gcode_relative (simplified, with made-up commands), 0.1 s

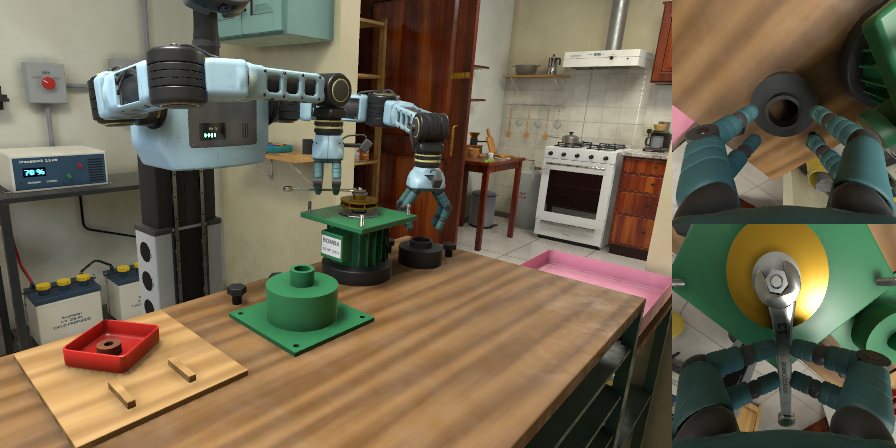R 416 39 1050, 0 0 -100, 66 -75 0, 8, tips 19 -12 108, 19 12 108, -19 12 108, -19 -11 107. L 527 257 978, 0 0 -100, -69 -72 0, 54, tips 18 35 131, 19 -35 131, -19 -35 131, -19 35 131. Base. Camera 1072 -701 1253, -63 74 -25, 76 65 3

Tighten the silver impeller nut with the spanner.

T1 G91 G1 X-2.2 Y2.8 Z0.1 A0.0 B0.0 C-3.3 S0.0
T2 G91 G1 X-0.4 Y0.1 Z0.1 A0.0 B0.0 C0.0 S54.2
